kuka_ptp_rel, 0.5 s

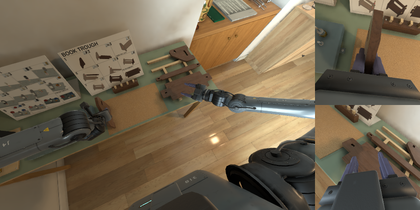R joints 20 90 -67 123 17 -2 35, 451 -317 107, 77 49 -42, 64 -62 45, 54. L joints 106 40 -126 126 -55 -44 -12, 498 187 125, 64 0 -77, 0 -100 0, 18. Torso joints 415. Base. Camera 211 -22 702, 33 -14 -93, -39 -92 0

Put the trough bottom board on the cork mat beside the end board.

R: PTP_REL {A1 -5.65, A2 3.06, A3 -5.19, A4 -5.92, A5 14.25, A6 11.45, A7 -28.84}
L: GRIP(0.0)
